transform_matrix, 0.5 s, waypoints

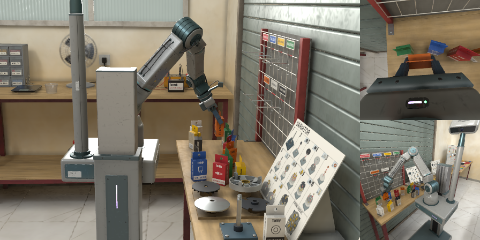R 351 -396 148, 5 -51 -86, -100 -9 0, 53. Base. Camera -1767 -249 674, 97 2 -24, 2 -100 1
matrix: 0.083 -0.995 0.045 0.351 -0.854 -0.095 -0.512 -0.396 0.514 0.004 -0.858 0.148; gripper: 0.053
base: 0.000 0.000 0.000

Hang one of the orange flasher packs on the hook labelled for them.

matrix: 0.075 -0.996 0.042 0.330 -0.856 -0.086 -0.509 -0.483 0.511 0.003 -0.860 0.257; gripper: 0.050
